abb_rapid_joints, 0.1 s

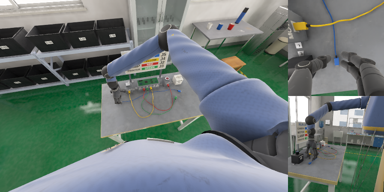R joints 85 -2 -119 91 -62 -6 7, 620 189 54, 0 0 -100, -100 8 0, 26, tips 0 -25 177, 15 24 178, -15 24 178. Torso joints 881. Camera 127 -8 882, 53 -5 -85, -9 -100 0
MoveAbsJ [84.9,-1.8,-118.5,91.2,-61.9,-5.6,7.3], vmax, fine, tool0;
g_MoveTo 26.4;
Set_thumb [0.0,-25.3,177.0];
Set_index [15.2,23.7,178.4];
Set_middle [-15.2,23.6,178.4];
Set_torso [880.6];

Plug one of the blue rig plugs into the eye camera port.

MoveAbsJ [84.9,-2.5,-119.1,90.6,-61.4,-5.4,4.1], vmax, fine, tool0;
g_MoveTo 26.7;
Set_thumb [0.0,-24.5,177.0];
Set_index [15.2,23.1,178.5];
Set_middle [-15.2,23.5,178.4];
